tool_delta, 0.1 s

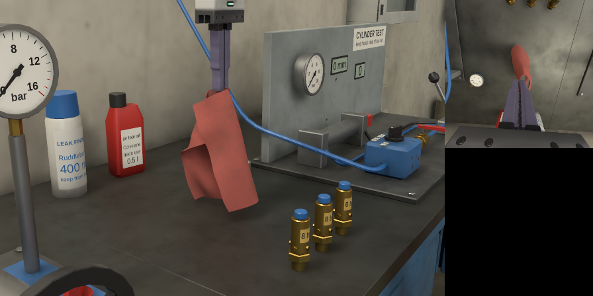R -4 131 831, 0 100 0, -61 0 -79, 2. Camera 361, 0 28 96, 100 0 0

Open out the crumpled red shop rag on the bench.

R500500500500500500498
